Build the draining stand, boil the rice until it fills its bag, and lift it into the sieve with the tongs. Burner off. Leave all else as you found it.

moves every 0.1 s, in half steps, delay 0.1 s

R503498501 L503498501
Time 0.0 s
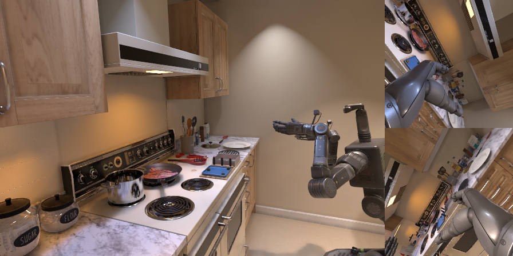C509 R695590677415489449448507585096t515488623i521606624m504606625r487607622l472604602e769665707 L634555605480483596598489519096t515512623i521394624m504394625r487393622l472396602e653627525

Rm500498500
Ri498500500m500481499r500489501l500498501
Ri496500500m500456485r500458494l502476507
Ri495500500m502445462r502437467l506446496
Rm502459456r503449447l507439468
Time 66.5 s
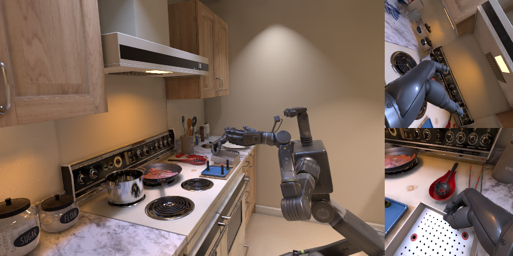C509 R537625693486582445406507534000t515540624i521551624m505552625r488551621l473549609e644605720 L554556546443483580582489556096t515512623i521394624m504394625r487393622l472396602e604627479

R503408486490502483500
R506432475493516488500
R509458469496530493500
R510478466498538497500
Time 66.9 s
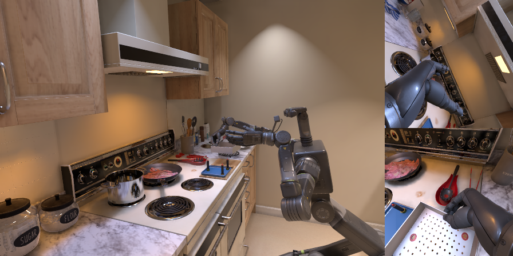C509 R537609689490580441409517538000t515540624i521551624m505551625r488550621l473549609e638595714 L554556545443483580582489556096t515512623i521394624m504394625r487393622l472396602e604627479

R511486468498538497500
R510492466498538497500e513470499
R510494466499538498500e510468497
R510494466499538498500e504472491
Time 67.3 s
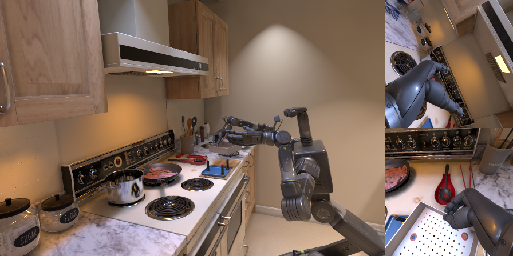C509 R538607682476580445423519561000t515540624i521551624m505551625r488551621l473549609e642590715 L554556546443483580582489556096t515512623i521394624m504394625r487393622l472396602e604627479

R510494466499536498500e498470485
R508496467499536498500
R507494465499538498500
R509494464497538499500
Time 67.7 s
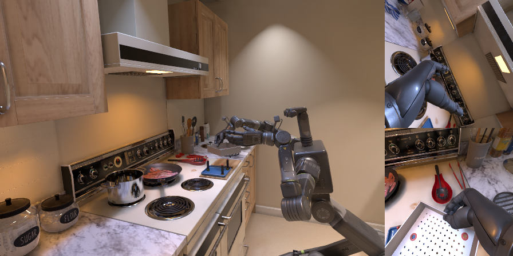C509 R539607675462580453442519579000t515540624i521551624m505551625r488551621l473549609e642583712 L554556545443483580582489556096t515512623i521394624m504394625r487393622l472396602e604627479

R510494466498538501500
R510494466499536498500
R509494464499538498500
R509494464499538498500
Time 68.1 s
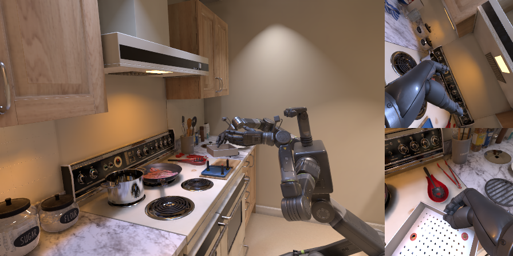C509 R540606668452580465465519592000t515540624i521551624m505551625r488551621l473549609e638577706 L554556545443483580582489556096t515512623i521394624m504394625r487393622l472396602e604627479

R509494464498538501500
R507494465498536501500
R507494465497538499500
R509496464499538498500
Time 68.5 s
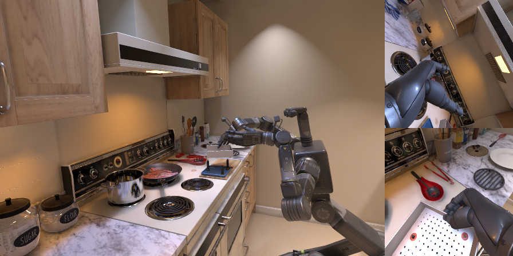C509 R540606661444580479490518598000t515540624i521551624m505551625r488550621l473549609e632573696 L554556545443483580582489556096t515512623i521394624m504394625r487393622l472396602e604627479

R508496463500538500500
R506498464498536501500
R506504468498534501500i498477487m500486493r501495498l500499500
R506516480497522499500
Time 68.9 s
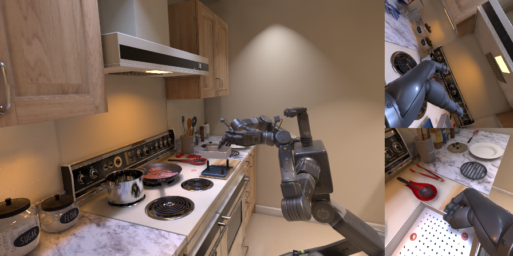C509 R541606654441580495517518597000t515540624i521551624m505551625r488550621l473549609e626570683 L554556545443483580582489556096t515512623i521394624m504394625r487393622l472396602e604627479

R504522491498510501500
R503516501m498484491
R503504501498500501500
hold
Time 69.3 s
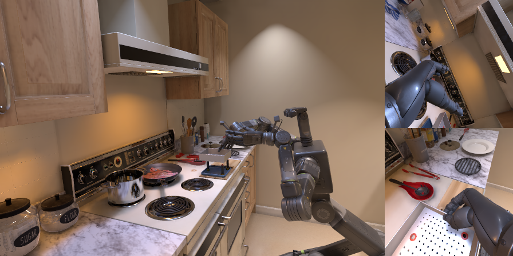C509 R541610652440580500524518595000t516540624i521551624m507552625r488551622l473548609e623571679 L554556546443483580582489556096t515512623i521394624m504394625r487393622l472396602e604627479

hold
Rl501500499
R505500501
R507504500
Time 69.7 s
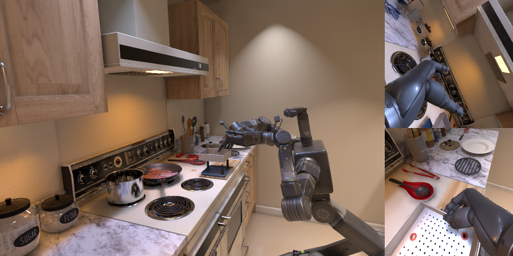C509 R541610652440580499524518595000t516540624i521551624m506552625r488551621l473548609e623572679 L554556545443483580582489556096t515512623i521394624m504394625r487393622l472396602e604627479

R506508499500498500500
R506508499502498499500
R506504499
hold
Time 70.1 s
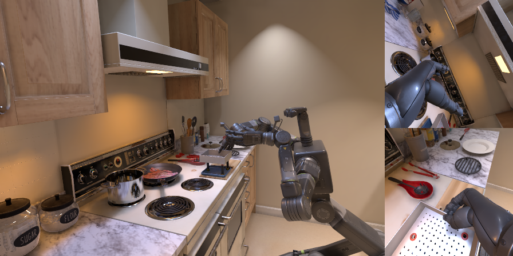C509 R542612652441581500523517596000t516540624i521551624m506552625r488551621l473548608e622572679 L554556545443483580582489556096t515512623i521394624m504394625r487393622l472396602e604627479

hold
hold
R504498502497500499500
R504500502499500498500
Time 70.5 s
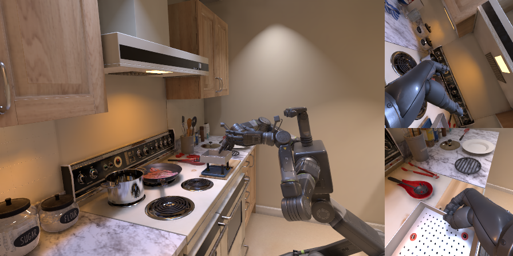C509 R542612651441581500523517596000t516540624i521551624m506552625r488551621l473548608e622572679 L554556545443483580582489556096t515512623i521394624m504394625r487393622l472396602e604627479

R504502502
R504504502
R504506502
R504508502
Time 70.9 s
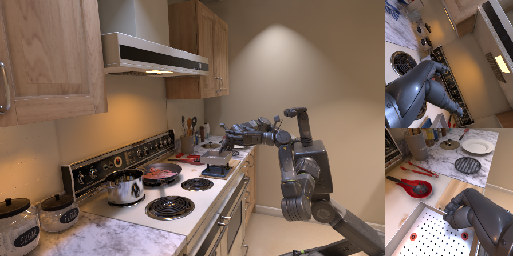C509 R542613652442582500524516596000t516540624i521551624m506552625r488551621l473548608e622573679 L554556545443483580582489556096t515512623i521394624m504394625r487393622l472396602e604627479

R503508501
R503508501
hold
R505500501
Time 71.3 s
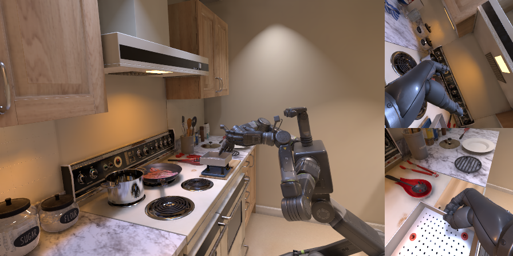C509 R542616652442581500524516596000t516540624i521552624m506552625r488551621l474548608e622574679 L554556545443483580582489556096t515512623i521394624m504394625r487393622l472396602e604627479

hold
R503498501
R503498501
R503500501500500500500t504537479i498483491m499487493r500496498
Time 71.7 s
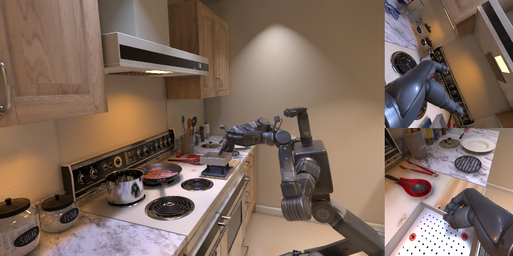C509 R542616652442581500524517596000t516540624i521552624m506551625r488550621l474548608e622574680 L554556545443483580582489556096t515512623i521394624m504394625r487393622l472396602e604627479

Rt501514495i499494498m499496498r500499499
Rt500499500i500501500m499500500r500501500l500501500
Rm499501500r500502500l500502500
Rt500499500i500502500m500502500r500502500l500503500
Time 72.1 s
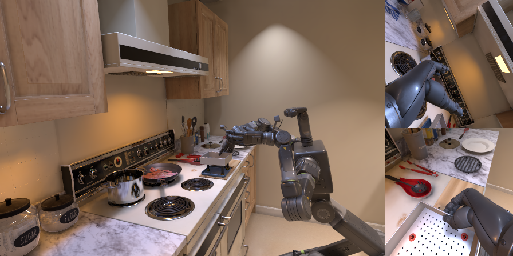C509 R543616652442581500524516596000t516537624i521553625m506552626r488551621l474549608e622574679 L554556545443483580582489556096t515512623i521394624m504394625r487393622l472396602e604627479

Rt500499500i500502500m501503500r500503500l500503500
Rt499496500i500506500m500508500r500507500l500506500
Rt499489500i500512501m500513500r500513500l500512501
Ri500512501m499512500r500510500l499513501
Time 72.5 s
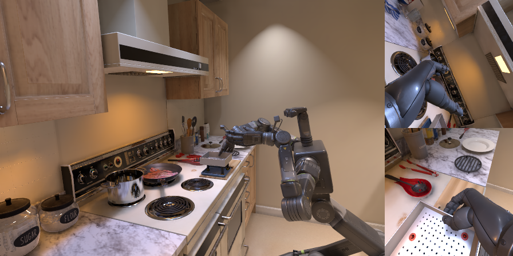C509 R542616652442582500524517596008t516534624i521557625m506558625r488556621l474554608e622574679 L554556545443483580582489556096t515512623i521394624m504394625r487393622l472396602e604627479

Rm498507500r500510500l498513501
Rl499509500
Rm499501500
hold
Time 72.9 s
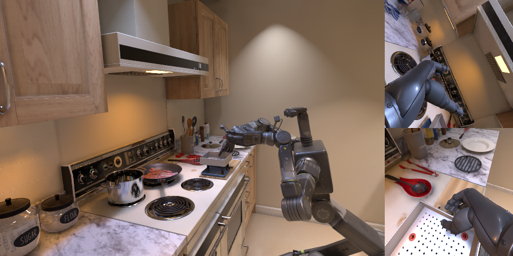C509 R542616652442581500524517596027t515526624i521567626m504567625r488568621l472569609e622574680 L554556545443483580582489556096t515512623i521394624m504394625r487393622l472396602e604627479

hold
hold
hold
R503494501 L504494500
